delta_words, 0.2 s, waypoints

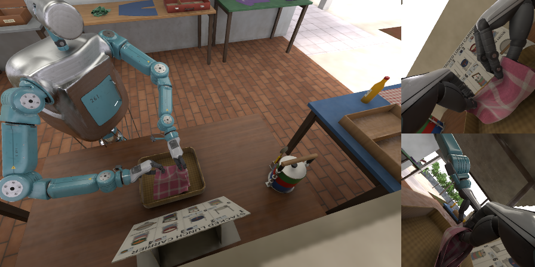R -171 752 373, 68 72 17, 64 -69 34, 0, tips 16 36 125, 21 50 125, 8 48 126. L -82 756 393, 28 88 -38, -34 46 82, 0, tips 15 -35 126, 21 -49 125, 3 -49 127. Base. Camera 1664, 1 79 62, 100 -1 0

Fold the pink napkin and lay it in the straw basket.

R left 6 down 19 away 21 tipleft 1t502529487i498482491m497491495 L left 6 down 21 away 18 tipaway 5 tipleft 3t503467486i497518491m502511493
